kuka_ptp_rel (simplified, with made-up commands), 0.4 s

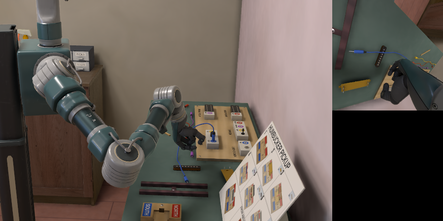R joints 43 51 -47 124 -129 80 94, 520 -146 86, 82 -18 -54, -31 65 -70, 13, tips 18 27 106, 18 67 107, 6 44 74, -10 40 66, -21 39 60. Torso joints 642. Base. Camera 98 -1476 713, 21 92 -34, 98 -22 2

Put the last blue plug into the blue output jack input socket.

PTP_REL {A1 6.56, A2 -4.65, A3 -5.57, A4 -2.39, A5 -0.82, A6 17.68, A7 1.59}
GRIP(13.2)
